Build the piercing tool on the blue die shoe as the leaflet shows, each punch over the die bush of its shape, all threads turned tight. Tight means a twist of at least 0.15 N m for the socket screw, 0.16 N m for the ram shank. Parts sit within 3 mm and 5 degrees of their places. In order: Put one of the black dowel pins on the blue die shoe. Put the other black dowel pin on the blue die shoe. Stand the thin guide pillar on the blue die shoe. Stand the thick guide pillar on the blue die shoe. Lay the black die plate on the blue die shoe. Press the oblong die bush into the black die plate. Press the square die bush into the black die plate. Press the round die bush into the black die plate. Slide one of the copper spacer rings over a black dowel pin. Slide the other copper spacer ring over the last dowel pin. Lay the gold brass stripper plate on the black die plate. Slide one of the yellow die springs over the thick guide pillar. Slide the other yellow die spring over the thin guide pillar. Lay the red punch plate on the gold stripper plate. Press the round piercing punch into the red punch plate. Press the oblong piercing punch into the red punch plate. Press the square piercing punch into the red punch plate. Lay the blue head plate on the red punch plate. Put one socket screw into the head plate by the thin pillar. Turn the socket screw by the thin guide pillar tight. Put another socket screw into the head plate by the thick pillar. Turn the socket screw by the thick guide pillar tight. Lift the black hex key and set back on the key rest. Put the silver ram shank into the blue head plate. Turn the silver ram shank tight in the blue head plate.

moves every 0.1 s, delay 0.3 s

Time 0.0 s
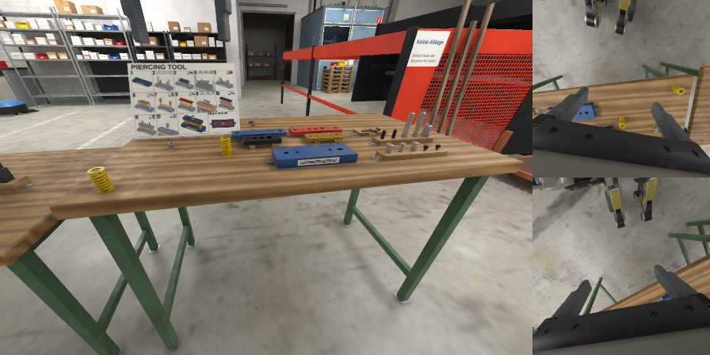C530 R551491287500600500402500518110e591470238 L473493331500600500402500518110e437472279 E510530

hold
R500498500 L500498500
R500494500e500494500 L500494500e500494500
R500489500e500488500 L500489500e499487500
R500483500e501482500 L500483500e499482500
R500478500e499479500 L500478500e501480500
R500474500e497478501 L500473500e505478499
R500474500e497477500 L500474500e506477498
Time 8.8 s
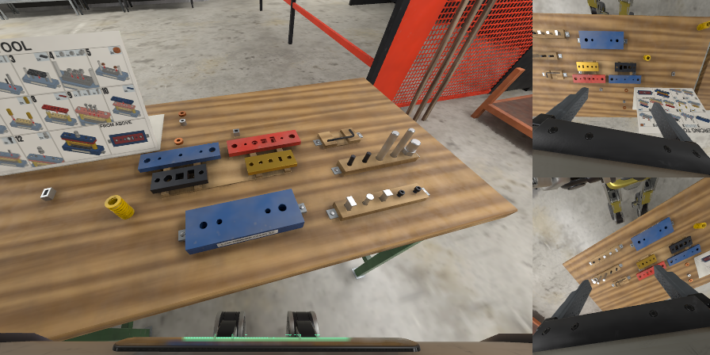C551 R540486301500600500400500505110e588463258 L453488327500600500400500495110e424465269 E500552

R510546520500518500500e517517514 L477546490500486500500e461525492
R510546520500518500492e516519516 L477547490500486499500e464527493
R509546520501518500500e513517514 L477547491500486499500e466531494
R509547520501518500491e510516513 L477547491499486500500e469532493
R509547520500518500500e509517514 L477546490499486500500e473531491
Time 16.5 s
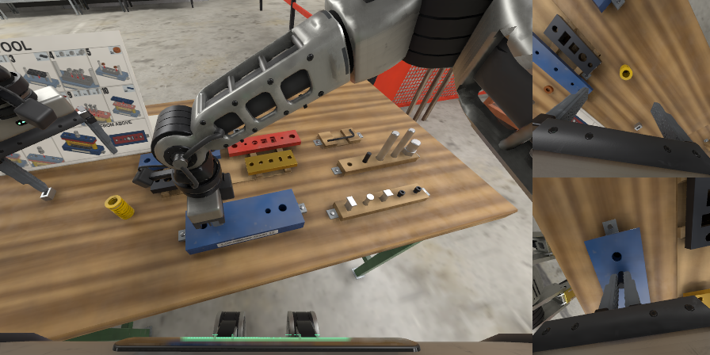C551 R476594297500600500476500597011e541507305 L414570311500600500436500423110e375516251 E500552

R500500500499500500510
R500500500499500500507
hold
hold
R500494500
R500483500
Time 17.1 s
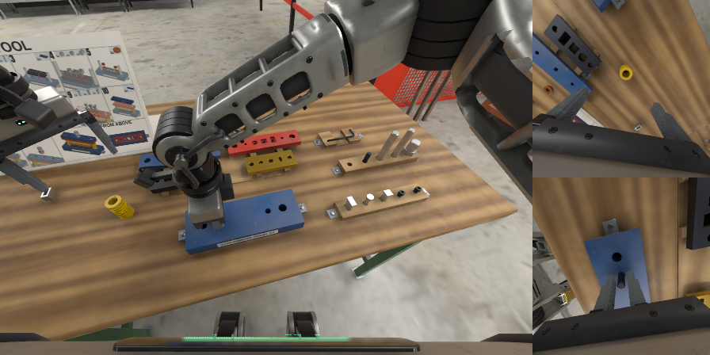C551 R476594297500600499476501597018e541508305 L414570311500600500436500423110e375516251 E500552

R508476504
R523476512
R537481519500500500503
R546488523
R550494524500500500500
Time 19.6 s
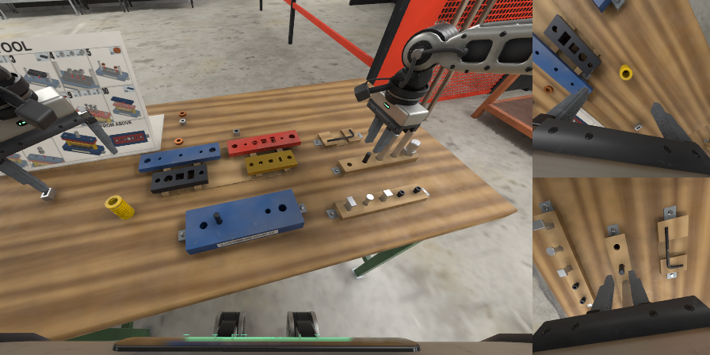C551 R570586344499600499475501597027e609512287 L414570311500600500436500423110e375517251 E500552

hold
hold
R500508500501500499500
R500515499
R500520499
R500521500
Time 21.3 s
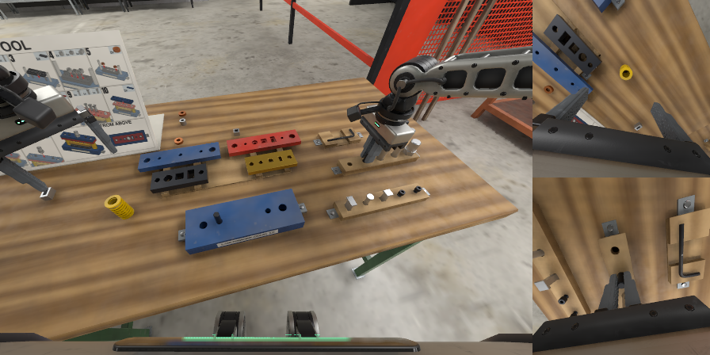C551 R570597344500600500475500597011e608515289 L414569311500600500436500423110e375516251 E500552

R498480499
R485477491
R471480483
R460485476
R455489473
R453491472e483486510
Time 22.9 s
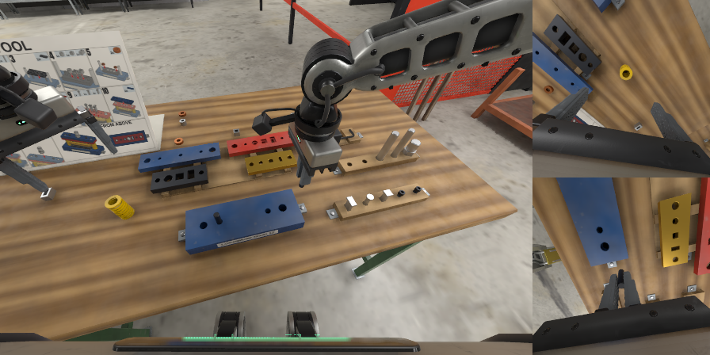C551 R519582313501600500475500597011e584501299 L414570311500600500436500423110e375516251 E500552

R486508492
R495507497
R499504499
R500502500
hold
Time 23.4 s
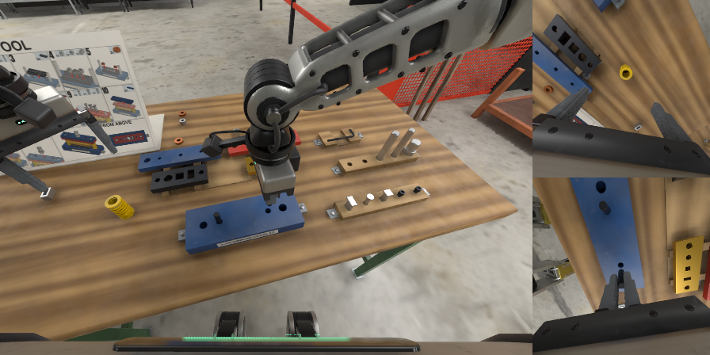C551 R503584304501600500476500597011e569501304 L414570311500600500436500423110e375516251 E500552

hold
hold
hold
R500507500
R500513501
R500513501
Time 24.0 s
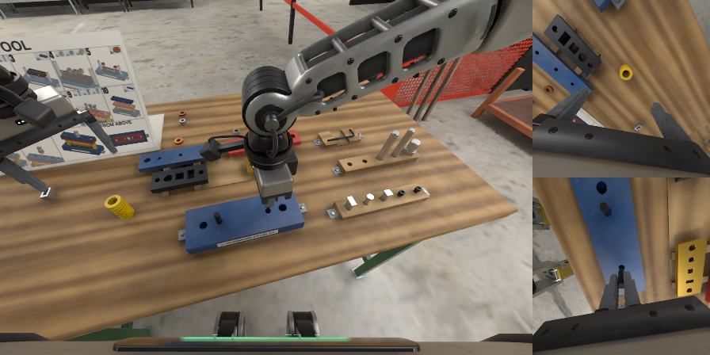C551 R503586304500600500475500597011e568501304 L414570311500600500436500423110e375516251 E500552

R500509501
R500508500
R500508500
R500508500
R500508500
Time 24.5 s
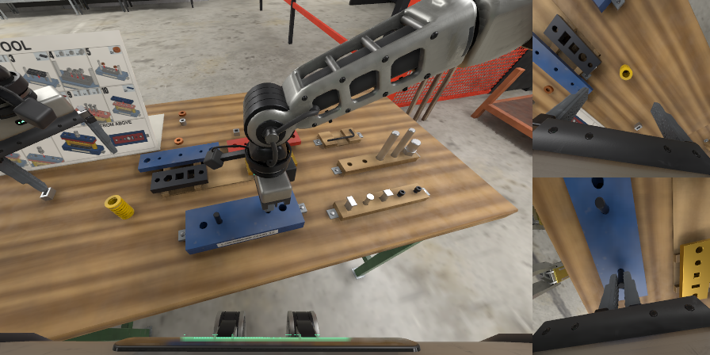C551 R503591304500600500475500597011e567504305 L414570311500600500436500423110e375516251 E500552

hold
hold
R500501500500500500510 L492497500
R500499500500500500507 L482494500
R500490500 L473495500
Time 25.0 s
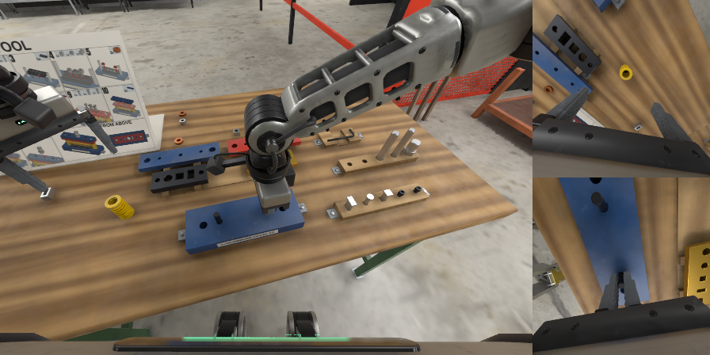C551 R503594304500600500475500597011e567506306 L414570311500600500436500423110e375516251 E500552

R502478501 L469498500
R514473507 L474503500
R527473514500500500503e532485488 L482506500
R539478520e540489485 L491504500
R546484523e544495483
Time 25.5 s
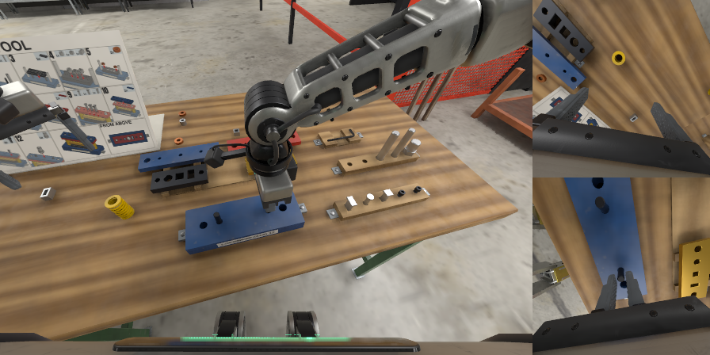C551 R504588304500600500475500597018e568504305 L403568311500600500436501423110e373520246 E500552

R548488524e543501482
R548489524e540502480
R548489524e537503479
R549489525500500500504e533504479
R549490525e528505480
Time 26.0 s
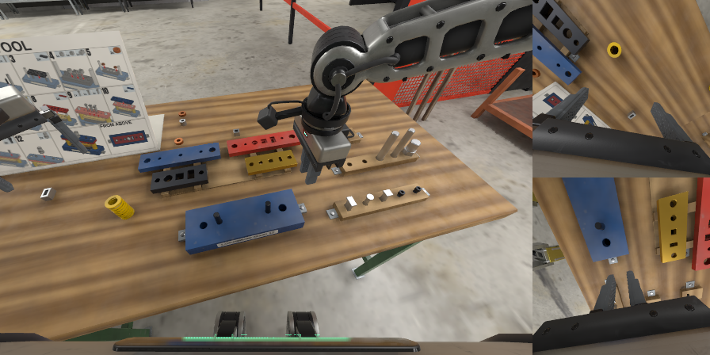C551 R526579316500600500475500597021e589500297 L399570311500600500436500423110e373522244 E500552

R549492525e524506482
R548492525
R549492525500500499503
R549493525
R549493525
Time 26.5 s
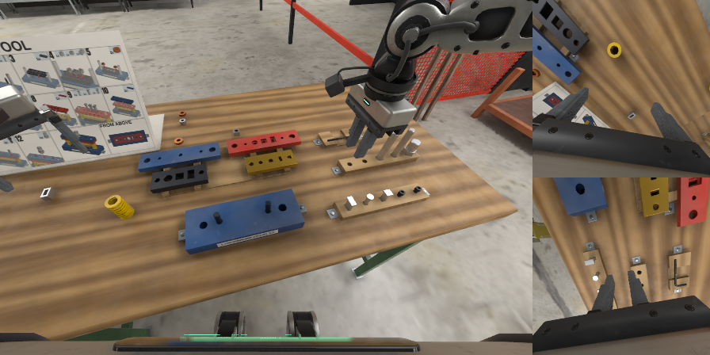C551 R552573329499600500475500597025e606503286 L399570311500600500436500423110e373522244 E500552

R548494525
R547496524e503503497
R543498521e501502500
R535499518501500499503e500504502 L500500500
R524503513e499504503
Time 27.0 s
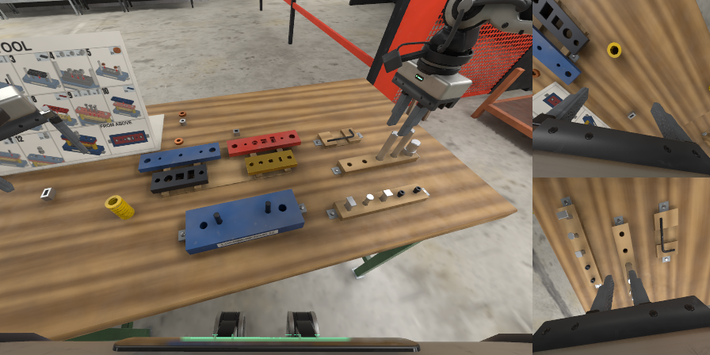C551 R578570343500600500475500597028e613507280 L399570311500600500436500423110e373522244 E500552

R514507508e499503502
R506506503500500500500
R502504501
hold
hold
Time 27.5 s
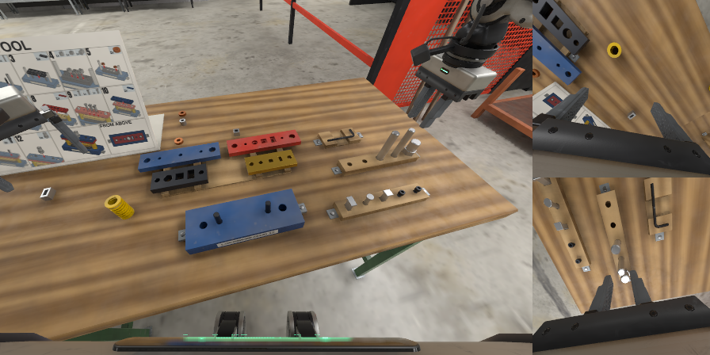C551 R592571350500600500475500597031e613508281 L399570311500600500436500423110e373522244 E500552

hold
R499509500
R499517500
R500524499
R500526499
R500527500
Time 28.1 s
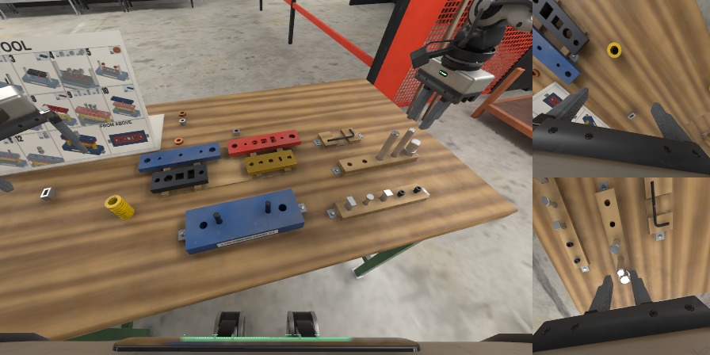C551 R592572350500600500475500597031e613509281 L399570311500600500436500423110e373522244 E500552

R500525501
R500519500
R500513500
R500506500
hold
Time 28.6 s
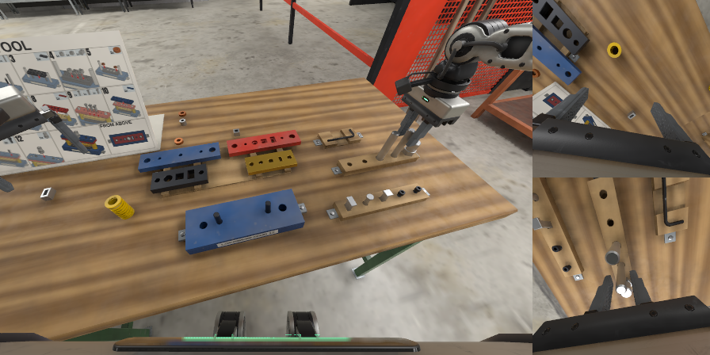C551 R592585350500600500475500597031e613514283 L399570311500600500436500423110e373522244 E500552

hold
R500500500500501500469
hold
hold
hold
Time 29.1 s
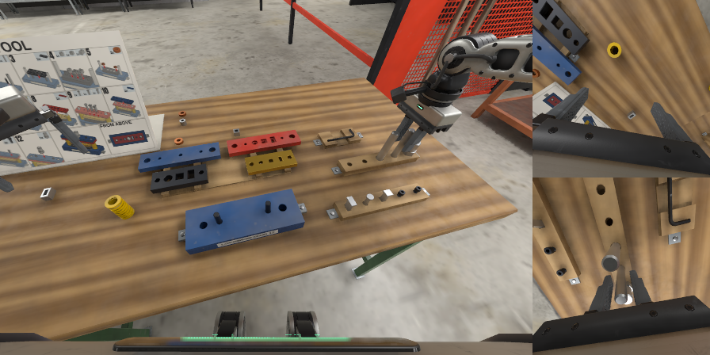C551 R592590350500600500476500597031e613516283 L399570311500600500436500423110e373522244 E500552

R500494500
R500484500
R499474500
R499468500
R500466500e499485497
R500465500e498484497
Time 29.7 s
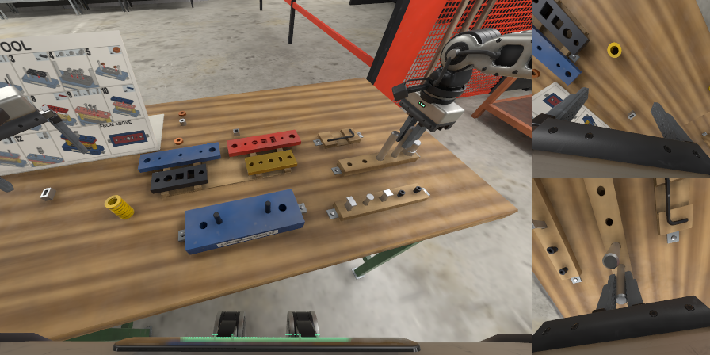C552 R592588350500600500476500597016e613515283 L399570311500600500436500423110e373522244 E500552

R500465500
R500466500
R491472496
R474482489
R460492483
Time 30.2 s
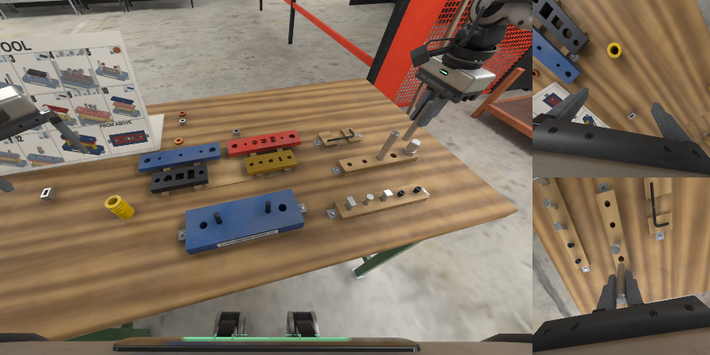C551 R592569350500600500476500597016e613508281 L399570311500600500436500423110e373522244 E500552

R453497480
R450500478e493490503
R449501478
R449502477
R449503478
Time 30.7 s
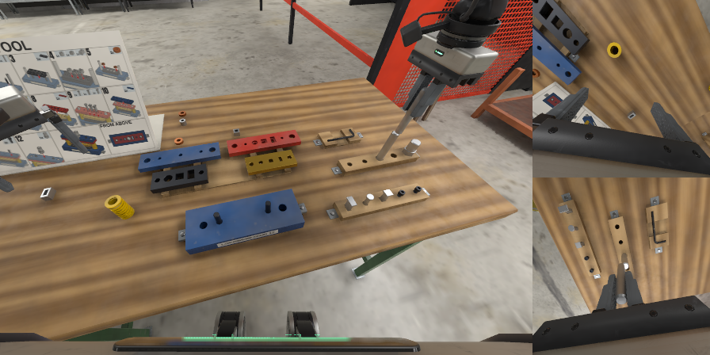C551 R577561343501600500476500597016e612504280 L399570311500600500436500423110e373522244 E500552

R450503478
R450503478e478489514
R450504478e474488515
R450504478e471489516
R450504478
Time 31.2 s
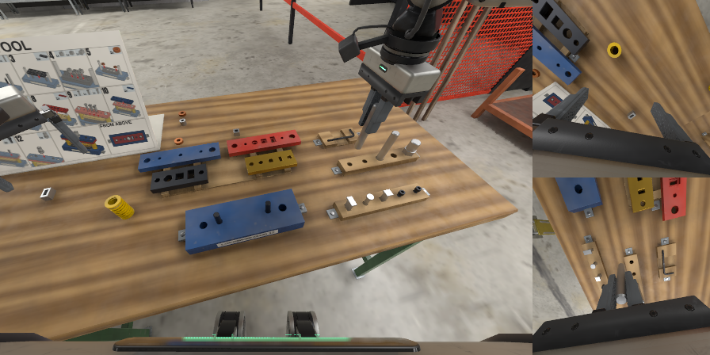C551 R550562331500600500476500597016e605499285 L399569311500600500436500423110e373522244 E500552

R450505478
R450505477
R449505478
R450505478e455494512
R450506478e453494509
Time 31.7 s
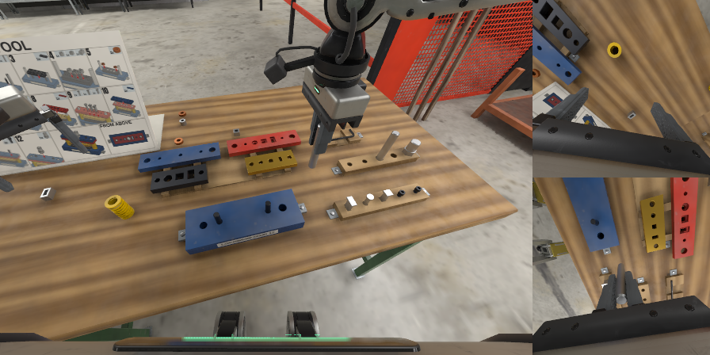C551 R523565319501600500476500597016e589494294 L399569311500600500436500423110e373522244 E500552

R450506478
R450507478
R450507479
R451508479
R455509480
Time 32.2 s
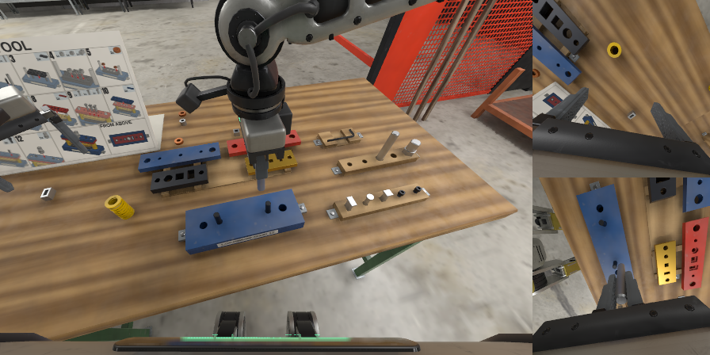C551 R496568307501600500476500597016e564491300 L399570311500600500436500423110e373522244 E500552

R461511483
R473512488
R487513494
R497511499
R500507500
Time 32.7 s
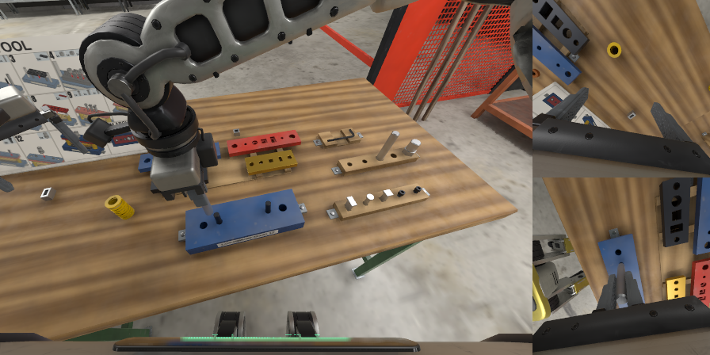C551 R472573296501600500476500597016e540495300 L399570311500600500436500423110e373522244 E500552

R501503500
R501501500
hold
R500500500
hold
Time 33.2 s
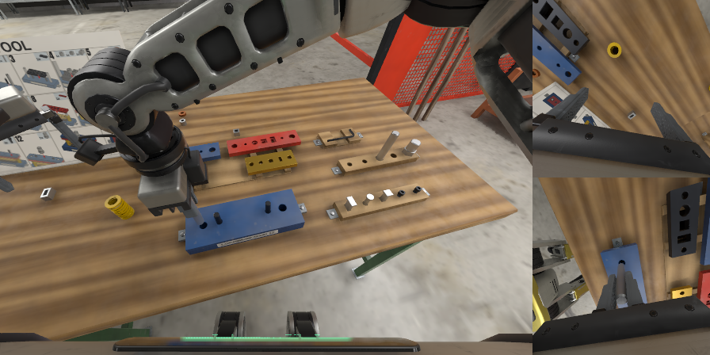C551 R468578295500600500476500597016e536498300 L399570311500600500436500423110e373522244 E500552

hold
R500506501
R499513501e495504500
R499513501
R500510501
R500511500
R500514500
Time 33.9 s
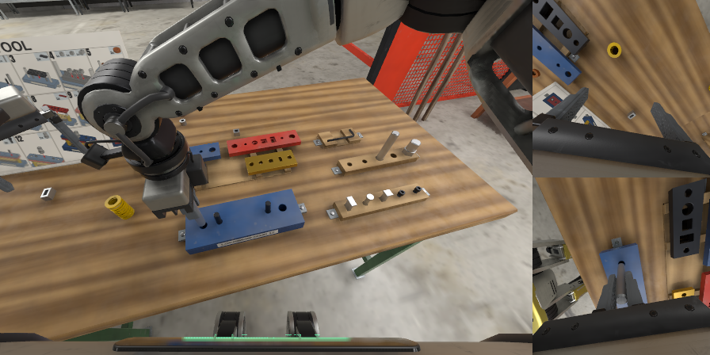C551 R468580295500600500476500597016e535499300 L399570311500600500436500423110e373522244 E500552

R500514500
R500511500
hold
hold
R500500500
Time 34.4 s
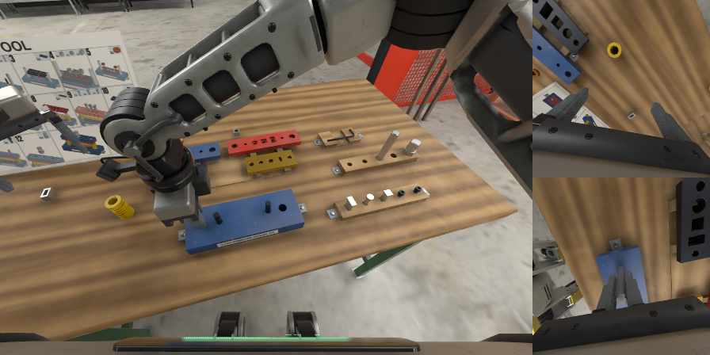C551 R468587295500600500476500597016e533502300 L399570311500600500436500423110e373522244 E500552

hold
R500501500500500500510
R500501500500500500507
R500500500
hold
R500498500
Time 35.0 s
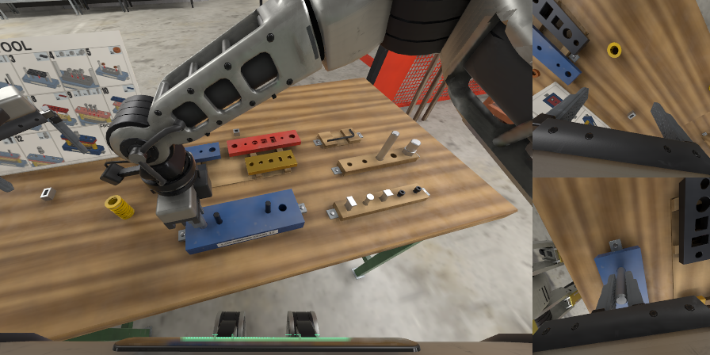C551 R468590295500600500476500597026e533503301 L399570311500600500436500423110e373522244 E500552

R500490500
R500478500
R501465501
R505459502
R521468509
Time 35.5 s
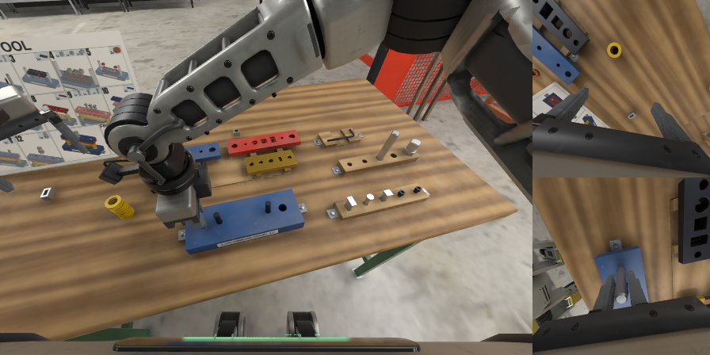C551 R468588295500600500476500597023e533502300 L399570311500600500436500423110e373522244 E500552

R538481517
R547490522e546490503
R549494523500499499503
R549495522
R549496522
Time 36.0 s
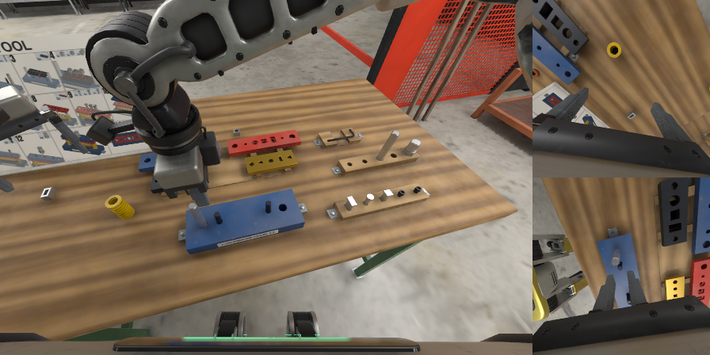C551 R477572299500600500476500597023e545494300 L399570311500600500436500423110e373522244 E500552

R549497522
R548497522
R548498522
R548498522500500500503e540504487
R548498522e537503485
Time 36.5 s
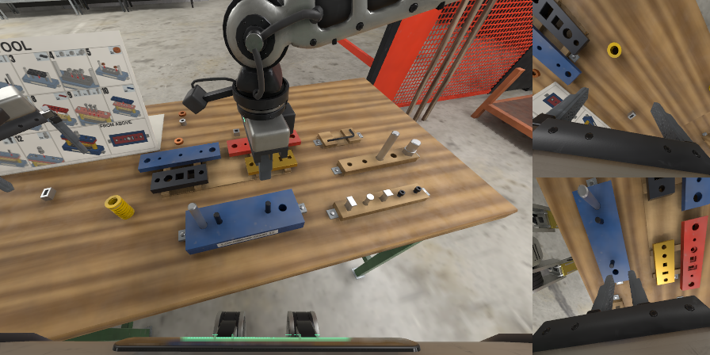C551 R503569311500600500475500597026e571493300 L399570311500600500436500423110e373522244 E500552

R548497522
R549498522
R549499522
R549500522
R548500522500500499503
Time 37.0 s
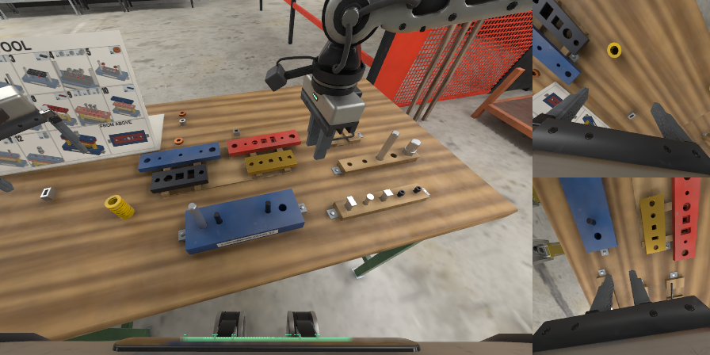C551 R528568323500600500475500597029e592496293 L399569311500600500436500423110e373522244 E500552

R548500522e518508488
R548501522e515506489
R548501522e512506491
R546502521
R541503519
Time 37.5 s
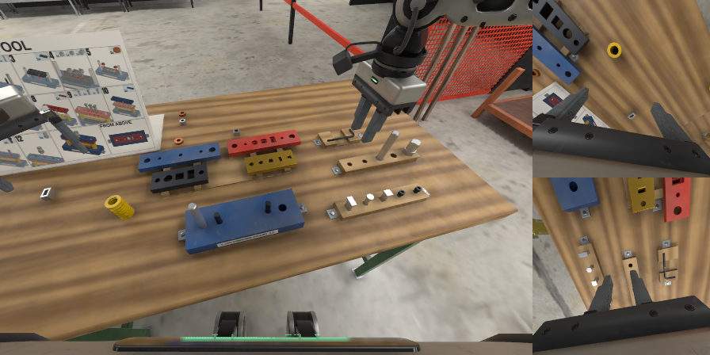C551 R555567335500600500475500597032e606501285 L399570311500600500436500423110e373522244 E500552

R534505516
R523506511
R513508506
R505506503
R501504501
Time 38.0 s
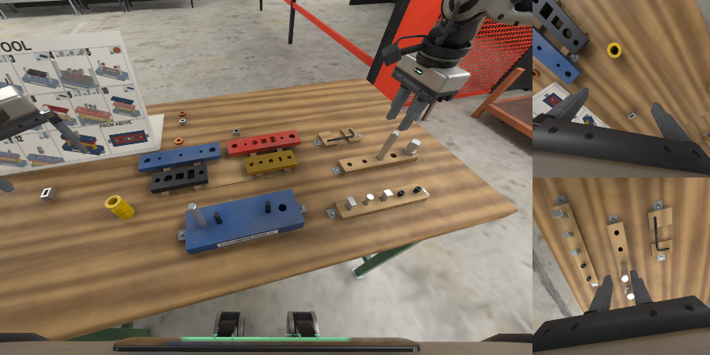C551 R577569345500600500475500597032e611506282 L399570311500600500436500423110e373522244 E500552

R500502500
hold
hold
hold
R500508499
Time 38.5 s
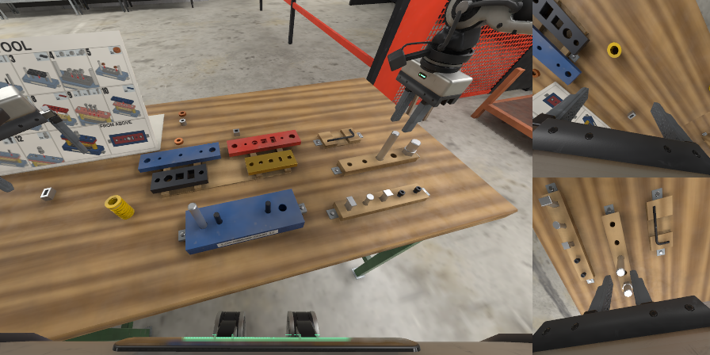C551 R581572347501600500475500597032e611507282 L399570311500600500436500423110e373522244 E500552

R500517499500500501500
R500524499
R500526500
R500526499
R500524500
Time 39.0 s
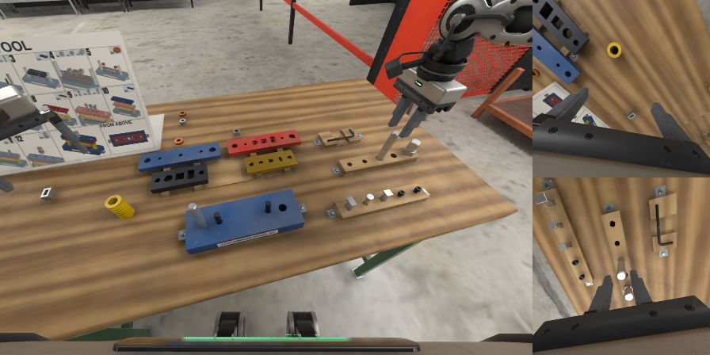C551 R581576347500600500475500597032e612509283 L399570311500600500436500423110e373522244 E500552

R500519500
R500513500e498502503
R500507500
R499502501500500500500
R500500500
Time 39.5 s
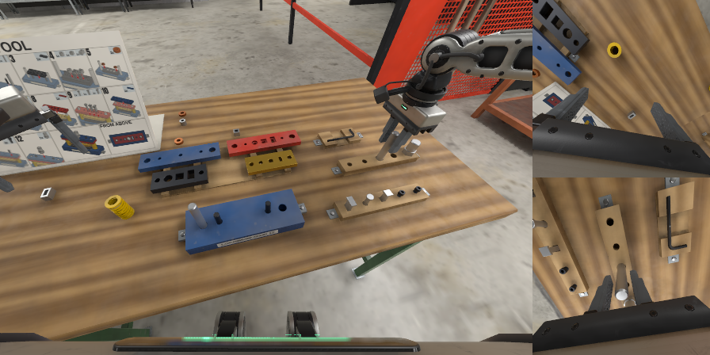C551 R581589347500600500475500597032e612514284 L399570311500600500436500423110e373522244 E500552

R500499500500500500469
hold
R500500500
hold
R500498500
